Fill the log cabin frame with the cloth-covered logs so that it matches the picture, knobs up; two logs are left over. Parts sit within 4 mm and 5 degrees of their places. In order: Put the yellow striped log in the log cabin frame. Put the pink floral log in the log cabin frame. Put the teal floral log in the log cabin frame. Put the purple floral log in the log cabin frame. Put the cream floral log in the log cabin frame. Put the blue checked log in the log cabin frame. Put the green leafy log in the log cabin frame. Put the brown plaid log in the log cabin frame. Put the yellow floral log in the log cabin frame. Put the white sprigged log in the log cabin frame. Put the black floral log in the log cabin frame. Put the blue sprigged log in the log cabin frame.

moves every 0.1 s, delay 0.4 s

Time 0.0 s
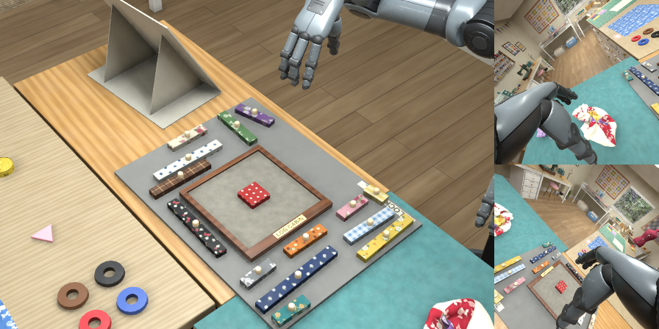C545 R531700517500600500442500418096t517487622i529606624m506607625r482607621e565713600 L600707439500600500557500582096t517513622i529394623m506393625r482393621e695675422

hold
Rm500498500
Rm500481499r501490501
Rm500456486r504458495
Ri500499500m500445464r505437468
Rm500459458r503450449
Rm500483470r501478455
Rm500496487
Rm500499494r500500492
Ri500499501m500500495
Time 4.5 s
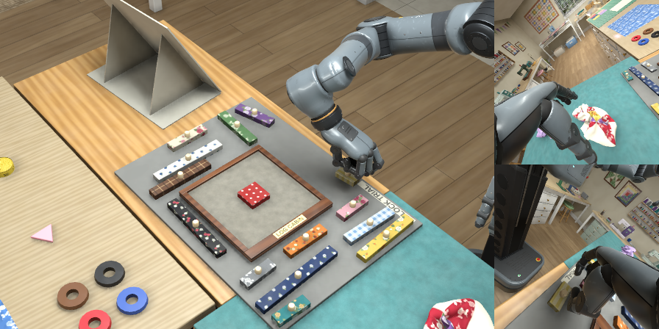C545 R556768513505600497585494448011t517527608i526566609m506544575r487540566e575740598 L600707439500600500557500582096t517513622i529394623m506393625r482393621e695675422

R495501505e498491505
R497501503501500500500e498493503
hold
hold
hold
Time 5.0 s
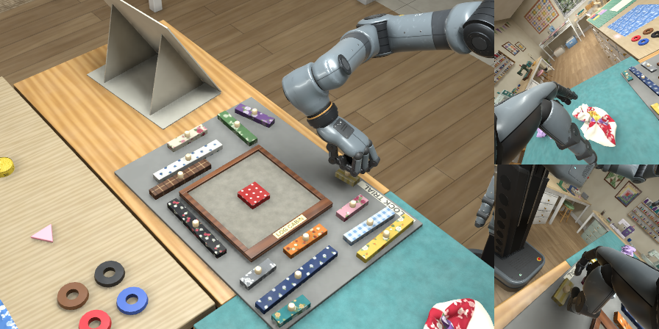C545 R554768515505600497585494448011t517527608i526566609m506544575r487540566e575739598 L600707439500600500557500582096t517513622i529394623m506393625r482393621e695674422

hold
R501506501
R501511501
R500512501
R500511500500501500500t500503500i500497500
R500508500t500505500i500495500
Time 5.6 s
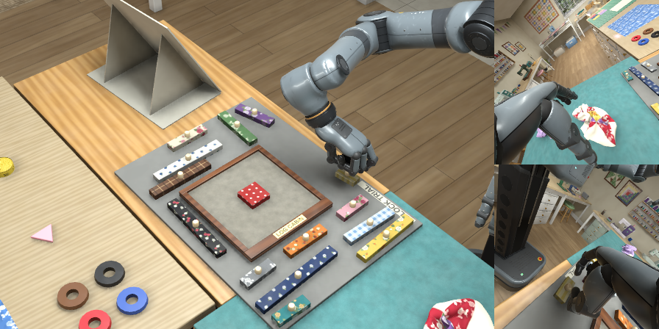C545 R553768516505600497585494448011t517527608i526566609m506544575r487540566e574737599 L600707439500600500557500582096t517513622i529394623m506393625r482393621e695674422

R500505500i500494500
Ri500494500
Ri500494499
Rt500501500i500494500
Rt500498499i500498499
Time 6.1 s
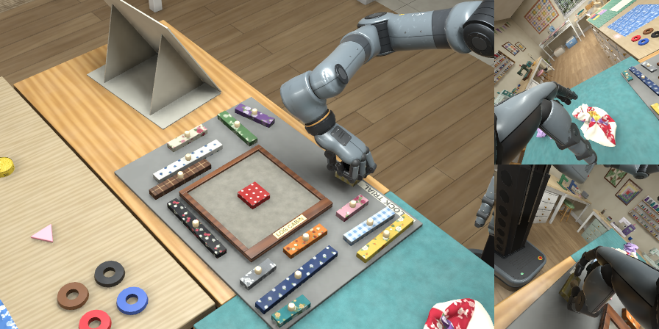C545 R553774516505600497585494447007t517530608i525563609m506544575r487540566e576739600 L600707439500600500557500582096t517513622i529394623m506393625r482393621e695674422

Rt501501498i500497498m500500499r500500499
Rt501505497i500496496m500500497r500500497
hold
R500497500t501506498i500495498m500500497r500500497
R500493500m500500497r500500497
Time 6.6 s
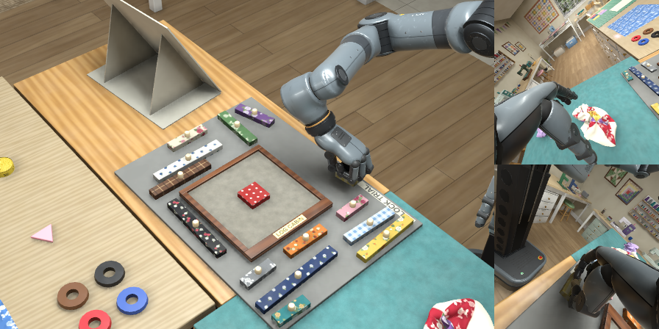C545 R554774516505600497585494447003t517530608i525556609m506544575r487540566e576739600 L600707439500600500557500582096t517513622i529394623m506393625r482393621e695674422

R500488500m500500497r500500497
R499484500t501506498i500494497m500500497r500500497
R495481499500504500500m500500497r500500497
R490481499500509500500
R481485498499517499500m500500497r500501498
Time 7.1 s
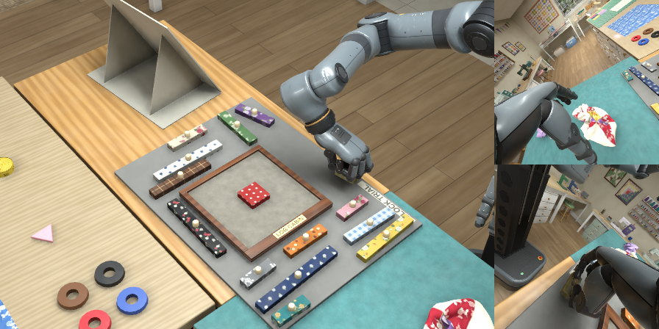C545 R553772516505600497585494447001t517532607i525555609m506544570r487540562e576739600 L600707439500600500557500582096t517513622i529394623m506393625r482393621e695674422

R472491496500524499500
R465496495500529500500
R461499495500533501500m500501498r500501499
R460500495500534500500
R460500496500535500500
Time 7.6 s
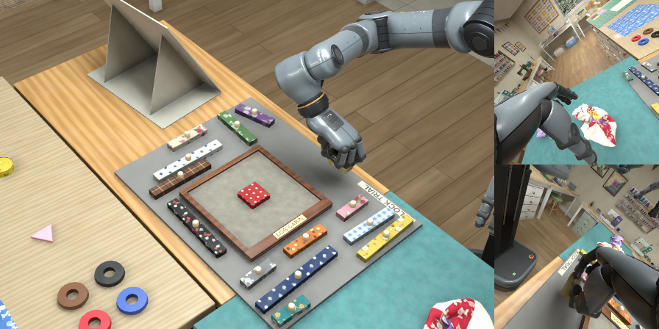C545 R547763515505600496573493432001t517532607i525555608m506544566r487541558e575737600 L600707439500600500557500582096t517513622i529394623m506393625r482393621e695674422

R460500496500535501500
R460500496500535501500
R460500495500535501500
R460501495500535502500
R460501495500535502500
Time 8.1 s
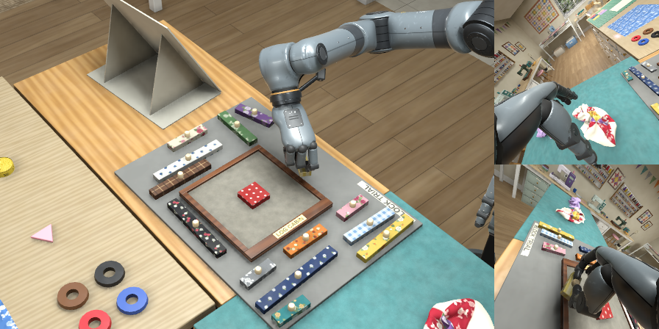C545 R527763513503600494525494403002t517532607i525555608m506545563r487542557e575738600 L600707439500600500557500582096t517513622i529394623m506393625r482393621e695674422

R462500495500534501500
R469500497500529501500
R477500497500522501500
R485500498500514501500
R492501499500507502500
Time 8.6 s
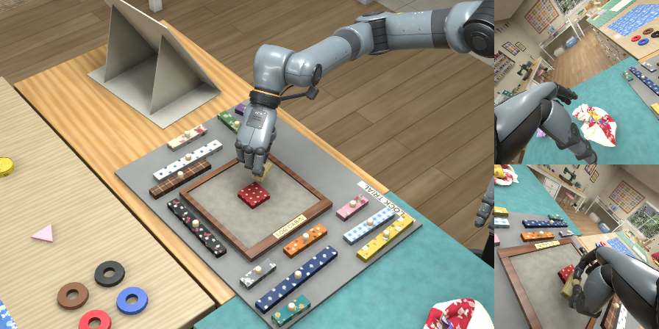C545 R503763510498600494455494411002t517532607i525555608m506545563r487542557e573737598 L600707439500600500557500582096t517513622i529394623m506393625r482393621e695674422

R497501500500503501500
hold
hold
hold
hold
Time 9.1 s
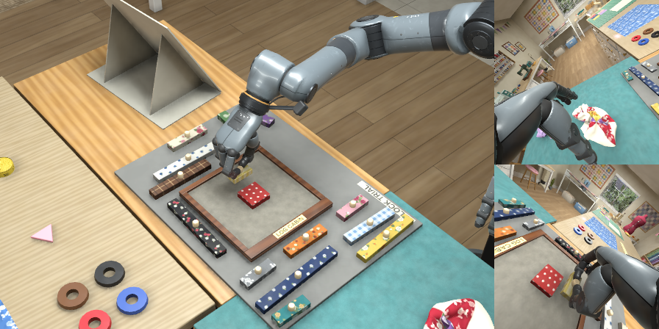C545 R494763509495600495431493428002t517532607i525555608m506545563r487542557e570737594 L600707439500600500557500582096t517513622i529394623m506393625r482393621e695674422

R501505500501499501500
R502511501501499502500
R502514501
R501514499
R501511498
R502507497
R502504498
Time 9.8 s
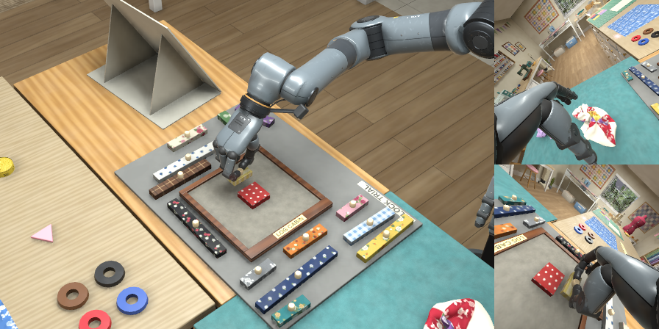C545 R494765509494600496432493427002t517532607i525555608m506545563r487542557e571738594 L600707439500600500557500582096t517513622i529394623m506393625r482393621e695674422

R501502499
R501502500
R500502500t502505499i500496498
Rt501502500i500499500
R500499500t500499500i500501500
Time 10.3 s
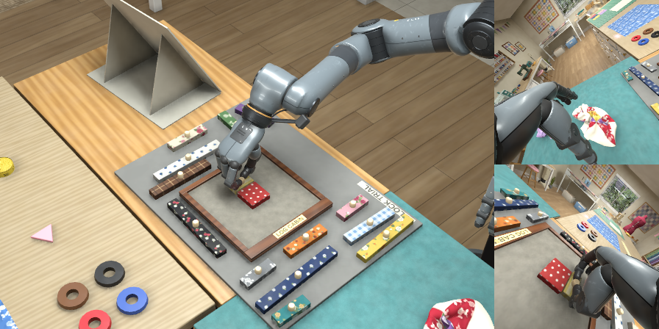C545 R495771508494600496432492427002t517532607i525555608m506545563r487542557e572740594 L600707439500600500557500582096t517513622i529394623m506393625r482393621e695674422

Rt500498500
Rt500498499i500502499
Rt500497500i500502500
Rt500494500i501507500m500500502r500499502
Rt501496500i501508500m500499506r500499505
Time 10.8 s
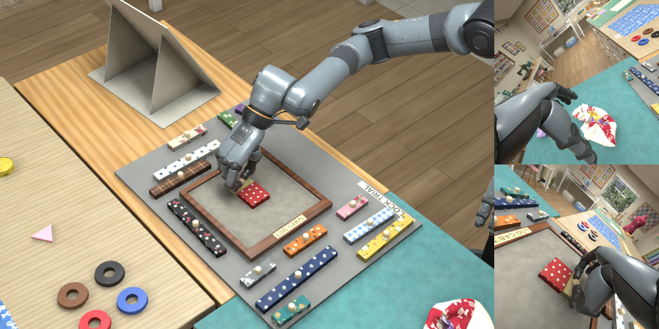C545 R495771508494600496432492427002t517532607i525556609m506545563r487542557e572740594 L600707439500600500557500582096t517513622i529394623m506393625r482393621e695674422

Rt501500500m500498507r500499505
R500498500m500499507r500499506
R500493500m500500505r500499505
R502487500500499500500m500501504
R508485498500496500500r500500502
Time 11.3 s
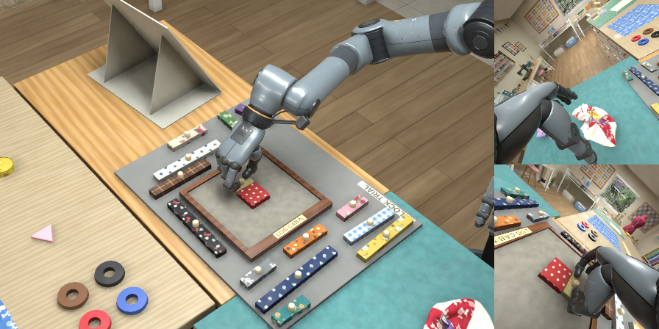C545 R495771508494600496432492427012t517525607i525563609m506544566r487541559e572740594 L600707439500600500557500582096t517513622i529394623m506393625r482393621e695674422

R515486496500491500500
R527491493500485500500
R538497491500479499500
R547500489500473499500
R553500487500470499500
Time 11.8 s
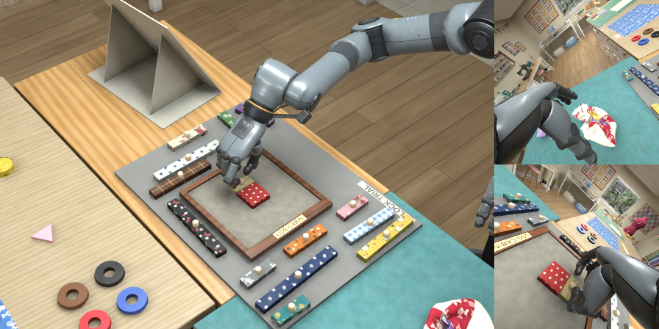C545 R495767508494600496433492427011t518527607i526566609m506544574r487540566e571739595 L600707439500600500557500582096t517513622i529394623m506393625r482393621e695674422

R556500486501469499500
R556501485501469499500e500496504
R556503485500468499500
R554505486500469499500
R545506489500474499500
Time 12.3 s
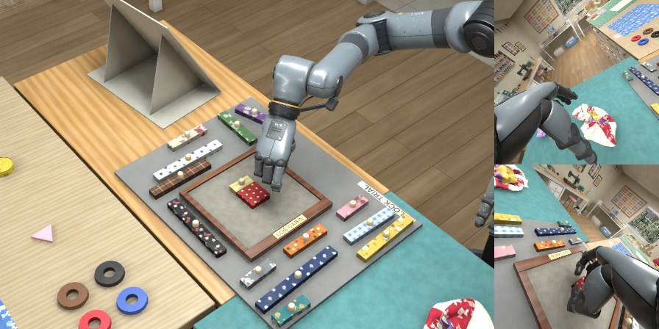C545 R518764502496600494470493405011t518527607i526566609m506544574r487540566e575738600 L600707439500600500557500582096t517513622i529394623m506393625r482393621e695674422

R535507492500481499500
R522506495500488499500
R512503497500493499500
R505501498
hold
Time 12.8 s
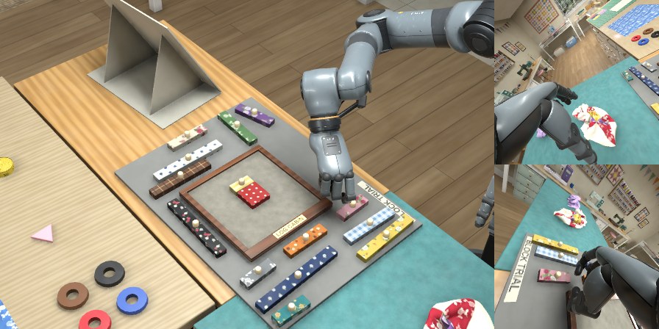C545 R545766496499600494520494402011t518527607i526566609m506544574r487540566e574737600 L600707439500600500557500582096t517513622i529394623m506393625r482393621e695675422

hold
hold
hold
R500506500500499499500
R499512500
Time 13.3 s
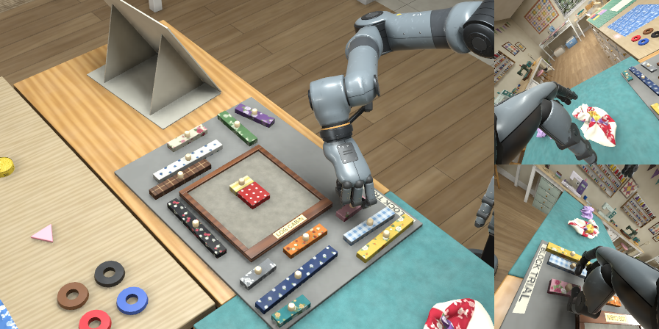C545 R553768494501600494536494407011t518527607i526566609m506544574r487540566e574738599 L600707439500600500557500582096t517513622i529394623m506393625r482393621e695675422

R499512500
R500511500t500502500i500498500
R500508500t500504500i500496500
R500504500i500496500
R500502500t500503500i500496500
Ri500496500
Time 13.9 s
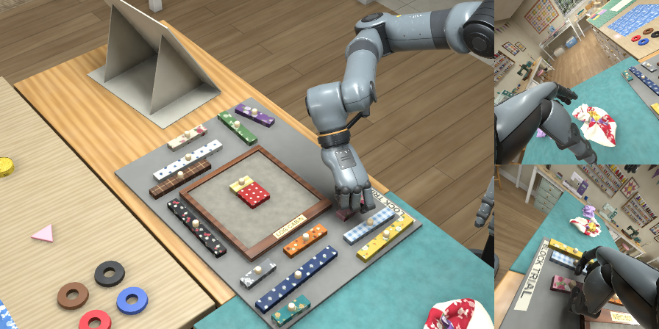C545 R553772494503600494537493407011t518527607i526566609m506544574r487540566e574739598 L600707439500600500557500582096t517513622i529394623m506393625r482393621e695675422

Rt500502500i500496500
Ri500496500
Rt500498500i500495500
Rt500500499i500499499
Rt500503499i500498498m500500498r500500498
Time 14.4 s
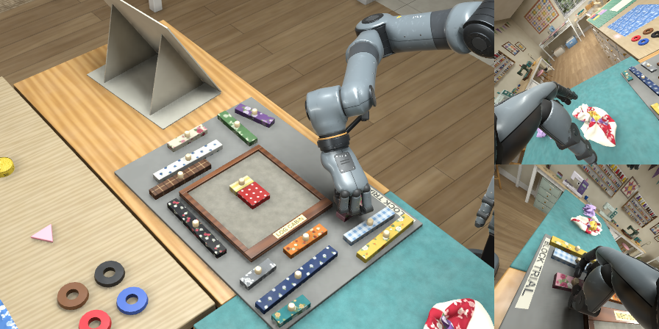C545 R553774494502600494537493407004t518532607i525559609m506544574r487540566e575739598 L600707439500600500557500582096t517513622i529394623m506393625r482393621e695675422

R500497500t501507498i500497497m500500497r500500497
R501492500t501505498m500500497
R501487500t501506498i500495498m500500497r500500497
R499484500500501500500m500500497r500500497
R493482500500505500500m500500497r500500497
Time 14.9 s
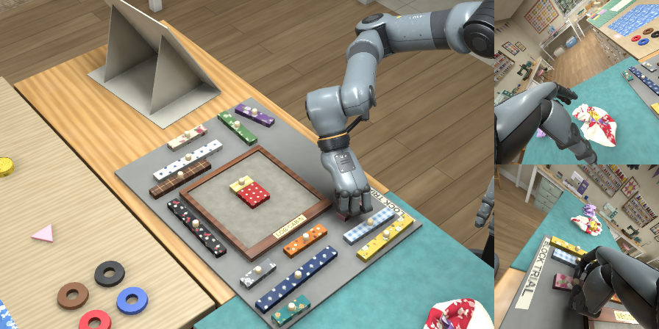C545 R553774494502600494537493407003t517531607i525557608m506544574r487540566e575739598 L600707439500600500557500582096t517513622i529394623m506393625r482393621e695675422

R486482501500510500500m500500497r500500497
R476486502500518500500
R466491502500526500500m500500497r500501497
R458495503500532500500
R454498503500536501500m500500497
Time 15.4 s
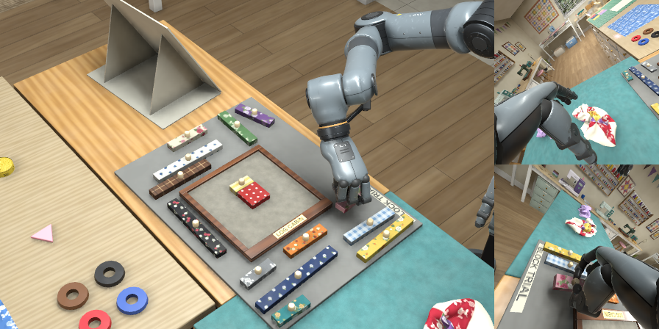C545 R552767494502600494534493406001t517533607i525557608m506544569r487540561e573738598 L600707439500600500557500582096t517513622i529394623m506393625r482393621e695675422

R452500503500538501500m500501498r500501499
R451500503500538501500
R451501503500538501500
R451501503500539501500
R452500503500539501500
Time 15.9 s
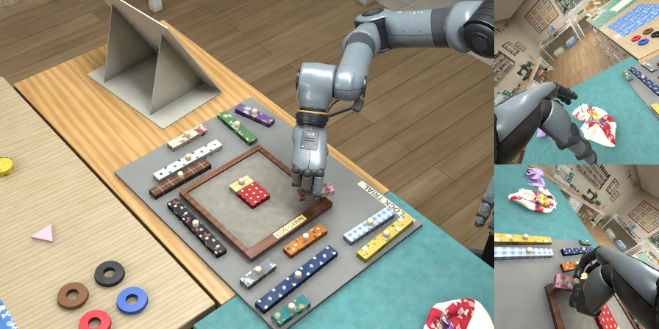C545 R532763495499600494484494402001t517533607i525557608m506544565r487541557e573736599 L600707439500600500557500582096t517513622i529394623m506393625r482393621e695675422

R454499502500537502500
R462500501500531502500
R472500501500524501500
R483500501501515501500
R491500501501508501500
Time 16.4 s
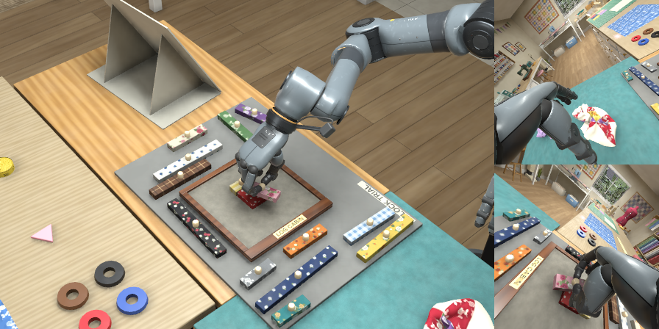C545 R503763496495600496419493442001t517533607i525557608m506545564r487542557e568737591 L600707439500600500557500582096t517513622i529394623m506393625r482393621e695675422

R496500500
hold
hold
R501500500
hold
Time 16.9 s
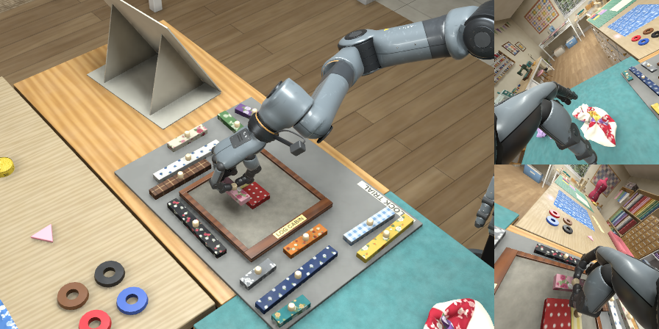C545 R491763497493600499404493471001t517533607i525557608m506545564r487542557e563738581 L600707439500600500557500582096t517513622i529394623m506393625r482393621e695675422

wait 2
R501506501
R501512501
R501514501
R501514501
R503512502
R503507503
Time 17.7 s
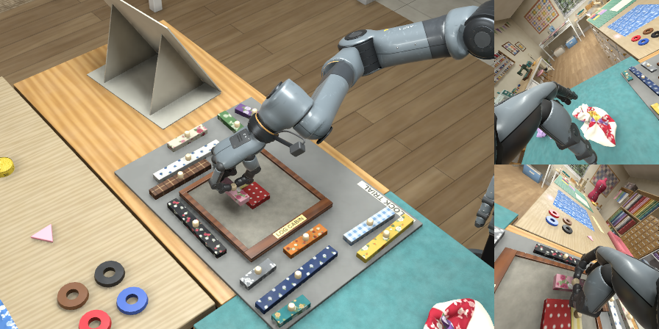C545 R491764497492600499405492471001t517533607i525557608m506545564r487542557e563739581 L600707439500600500557500582096t517513622i529394623m506393625r482393621e695675422

R502503502
R501502501
R501503500501500500500
Rt501504499i499496499r500501500
Rt501501500i500499500r500501500
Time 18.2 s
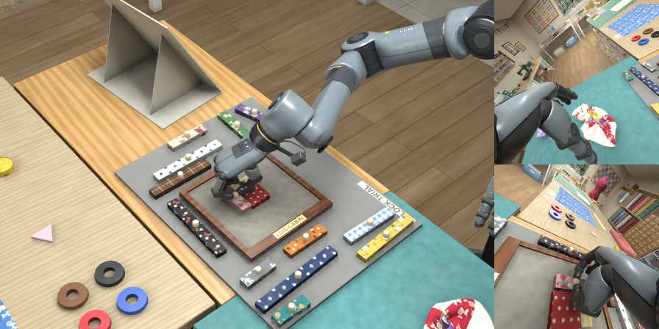C545 R492770498492600499405492471001t517533607i525557608m506545564r487542557e565741582 L600707439500600500557500582096t517513622i529394623m506393625r482393621e695675422

Rt500499500i500501500r500499500
Ri500501499r500499500
R500499500t500498499i500502499
Rt500497500i500502500
Rt500494500i501507500m500500502r500500502
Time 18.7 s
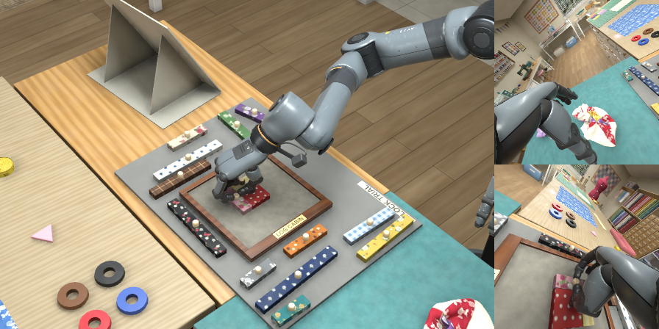C545 R493771498492600499405492471002t517533607i525557609m506545564r486543557e565742582 L600707439500600500557500582096t517513622i529394623m506393625r482393621e695675422

Rt500496501m500499505r500499505
Rm500500506r500499505
R500499500i500502501m500500506r500499506
R500493500m500500505r500499505
R501487499500499500500m500499505
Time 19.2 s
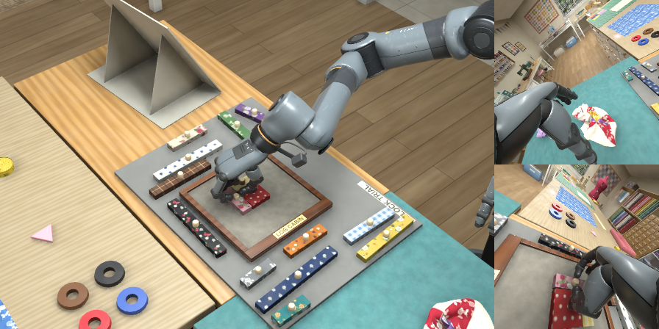C545 R493771498492600499405492471008t517529607i525561608m506545564r487542557e565741582 L600707439500600500557500582096t517513622i529394623m506393625r482393621e695675422

R503484493500496500500r500500502
R506485486500491500500
R509491474500484500500
R513497463500478500500
R516499454499472500500
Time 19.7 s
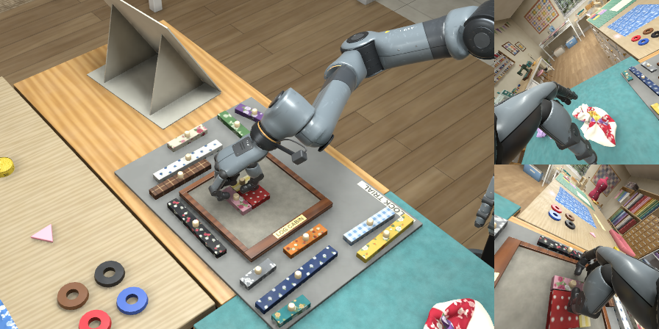C545 R493768498492600499405492471012t517527608i526566609m506544573r487540565e565741582 L600707439500600500557500582096t517513622i529394623m506393625r482393621e695675422

R519499449499468499500
R520499446499467499500
R520499446499467500500
R521499446499467500500
R521500446499467499500
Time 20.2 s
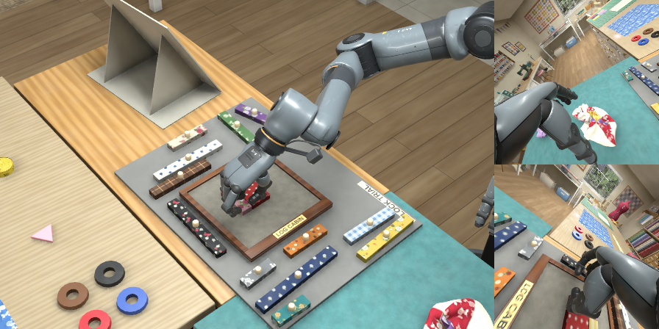C545 R499764482493600497420493440012t517527608i526566609m506544575r487540566e561739576 L600707439500600500557500582096t517513622i529394623m506393625r482393621e695675422

R521502445499467499500
R521504447499468499500
R518506456499473500500
R514507466499479500500
R509505479499487500500
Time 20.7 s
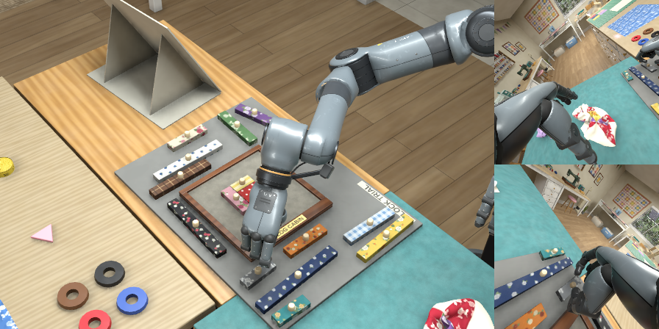C545 R510764452497600494470494405012t517527608i526566609m506544575r487540566e556736557 L600707439500600500557500582096t517513622i529394623m506393625r482393621e695675422

R505502490499493500500
R502501497
hold
hold
hold
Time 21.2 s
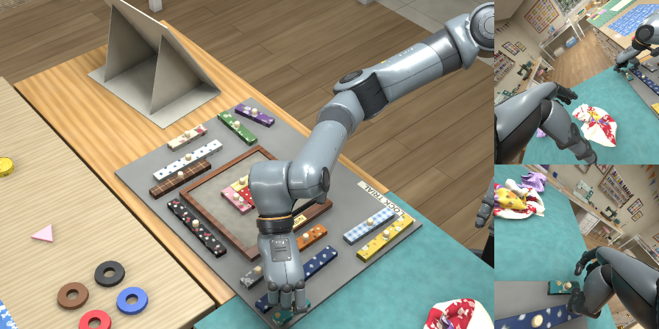C545 R519768431501600493514493401012t517527608i526566609m506544575r487540566e557732533 L600707439500600500557500582096t517513622i529394623m506393625r482393621e695675422

hold
R499505501
R499511502499501500500
R499513502
R500511501t501503500i500497500
R500509500t500505500i499495500
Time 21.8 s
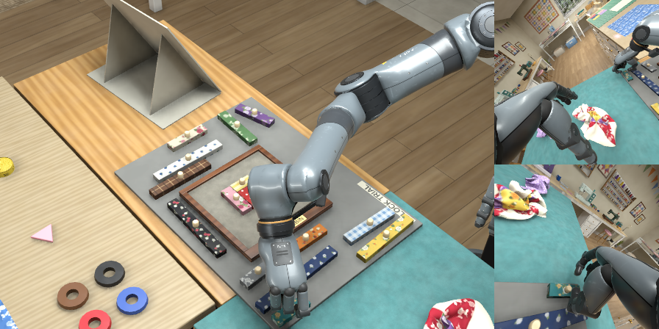C545 R519768430501600493516493402012t517527608i526566609m506544575r487540566e557732532 L600707439500600500557500582096t517513622i529394623m506393625r482393621e695675422

R500505500i499495500
Rt500503500i500495500
R500500500i499495500
Rt500501500i499495500
Rt500502500i499494500
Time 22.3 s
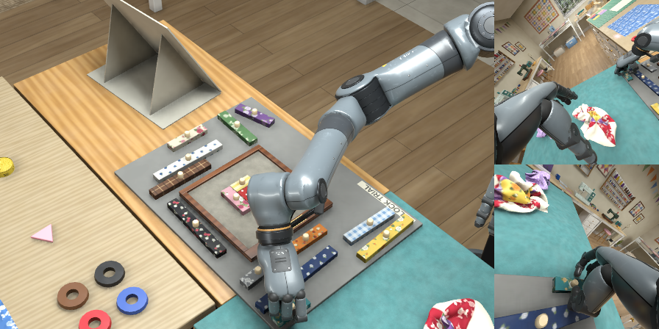C545 R519774431501600492515492402007t517530608i525562609m506544575r487540566e558734533 L600707439500600500557500582096t517513622i529394623m506393625r482393621e695675422

Rt500500499i500498498
Rt501503498i500497497m500500498r500500498
R500500500t501505497i500496496m500500497r500500497
R500497500m500500497
R501492500t501506498i500494498m500500497r500500497
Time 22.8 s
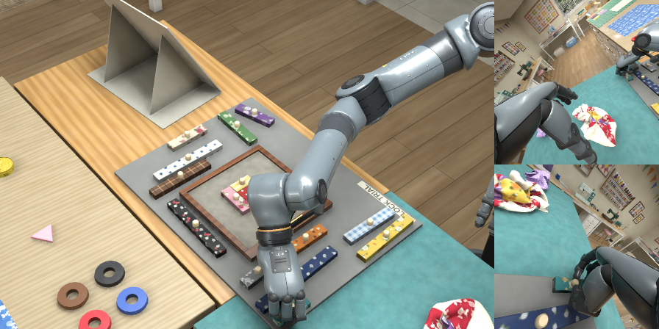C545 R519774431501600492516492402002t517532608i525556610m506544575r487540566e558734533 L600707439500600500557500582096t517513622i529394623m506393625r482393621e695675422

R501487500m500500497r500500497
R500484501t501506498m500500497
R499482508m500500497r500500497
R497482516
R494486528m500500497r500501497
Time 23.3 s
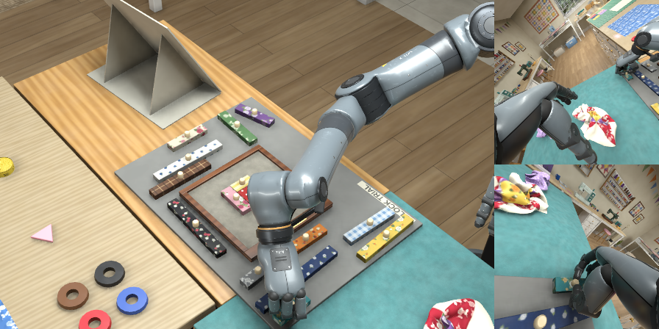C545 R519772431501600492516492402001t517532607i525555609m506544571r487540562e558734533 L600707439500600500557500582096t517513622i529394623m506393625r482393621e695675422

R492489539500501499500
R490495548m500500497
R489499554500501500500m500501498r500501499
R489500557501502500500e501497549
R489500557e503494547
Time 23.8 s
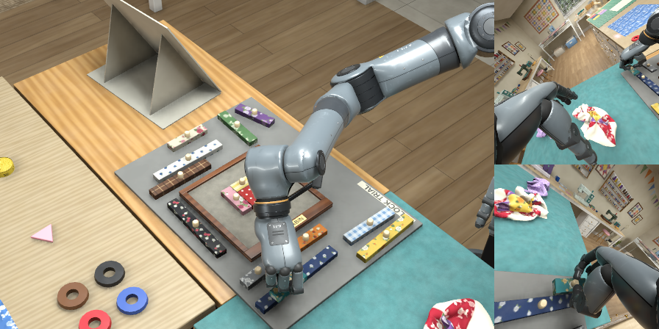C545 R517763440501600492515492401001t516532607i525555609m506544566r487541558e555732539 L600707439500600500557500582096t517513622i529394623m506393625r482393621e695675422

R488500556500501500500e506494544
R489501554500501500500
R490500546
R493500535501501499500
R496500521
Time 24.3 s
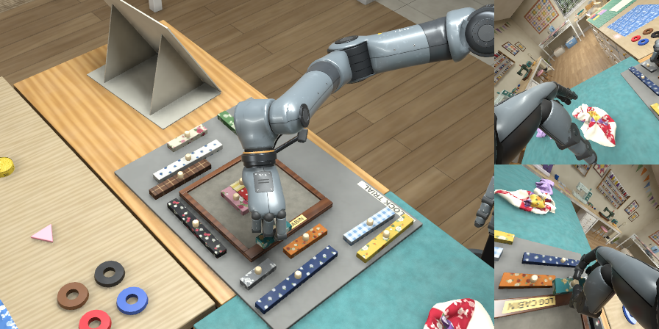C545 R510763470500600492512492401001t516532607i525555609m506545564r487542557e555732565 L600707439500600500557500582096t517513622i529394623m506393625r482393621e695675422

R497501511
hold
R500500501
hold
hold
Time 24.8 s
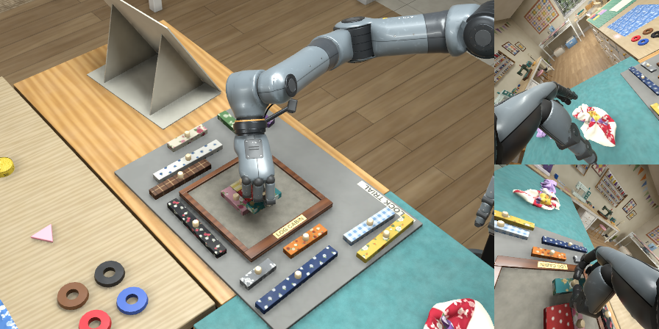C545 R506762489500600493510493401001t516532607i525555609m506545564r487542557e559730580 L600707439500600500557500582096t517513622i529394623m506393625r482393621e695675422

hold
R500507501
R499513502499501500500
R499516502
R499514502500501500500
R498511502
R498507503t503507498r500501499
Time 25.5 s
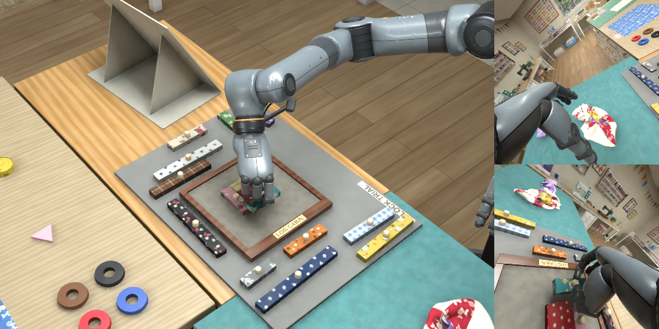C545 R506764490500600493511493401001t516532607i525555609m506545564r487542557e559730581 L600707439500600500557500582096t517513622i529394623m506393625r482393621e695674422

R498504502
R499502501
R500502500
Rt502505498i500496498
Rt501502499i500498499
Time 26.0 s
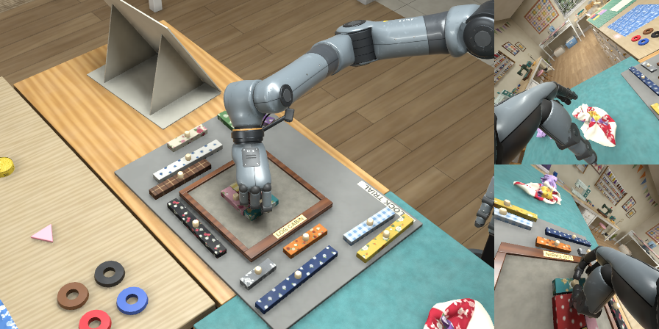C545 R505770491501600492509492401001t516532607i525555609m506545564r487542557e560732581 L600707439500600500557500582096t517513622i529394623m506393625r482393621e695674422

Rt500499500i500501500
R500499500t500498500i500501500
Rt500498500i500502500
Rt500497500i500502500
Rt500495500i501507499m500500502r500499502
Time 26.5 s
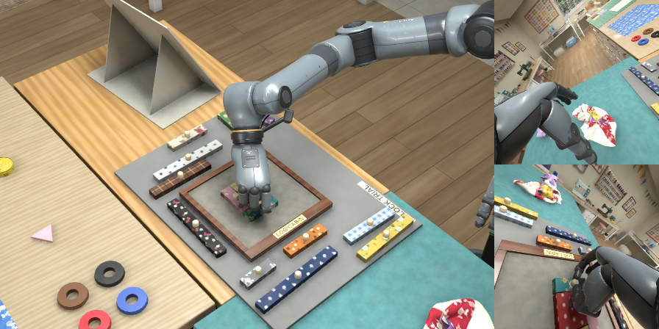C545 R505771491501600492509492401001t517532608i525556609m506545564r486543556e561733581 L600707439500600500557500582096t517513622i529394623m506393625r482393621e695674422

Ri501508499m500499505r500499505
Rt500498500m500500506r500499505
R500499500m500500506r500499505
R500493500m500500505r500499505
R500487501m500499504r500499505
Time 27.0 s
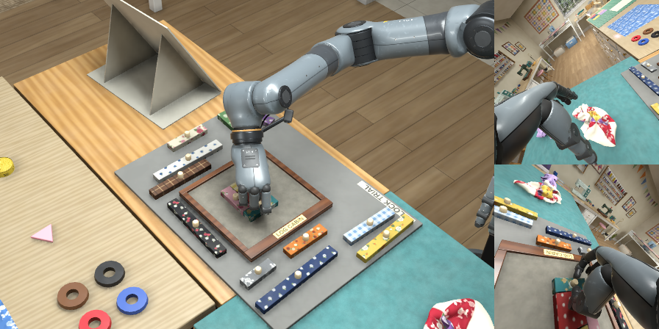C545 R505771491501600493509493401006t517529608i525559609m506545564r486543556e561733581 L600707439500600500557500582096t517513622i529394623m506393625r482393621e695674422

R500485508500502500500
R500486517500505500500m500500502
R499492530500510500500
R498498542500514500500
R498501552500517500500
